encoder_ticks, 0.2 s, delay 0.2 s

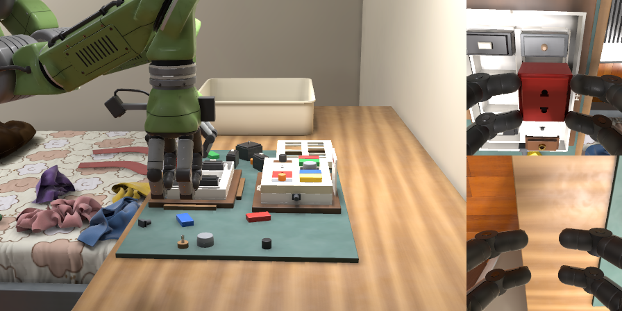R joints 25 -4 52 67 116 152 4, 472 -376 149, 0 0 -100, 4 100 0, 24, tips 18 -20 130, 18 20 130, -18 20 131, -18 -20 131. L joints -24 -19 55 69 50 -133 71, 423 40 80, -1 0 -100, -100 4 1, 38, tips 18 28 130, 18 -27 130, -18 -27 130, -18 27 130. Torso joints 775. Base. Camera 588 -1186 430, -5 96 -27, 100 5 -2
2327,2000,2638,2813,3370,3783,2089,24,18,-20,130,18,20,130,-18,20,131,-18,-20,131,1770,1830,2675,2837,2611,531,2861,38,18,28,130,18,-27,130,-18,-27,130,-18,27,130,775,0,0,2048

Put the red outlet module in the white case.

2327,1999,2638,2813,3370,3783,2089,24,18,-20,130,18,20,130,-18,20,131,-18,-20,131,1767,1837,2646,2840,2583,569,2833,24,18,21,127,18,-15,126,-18,-16,126,-18,15,126,775,0,0,2048
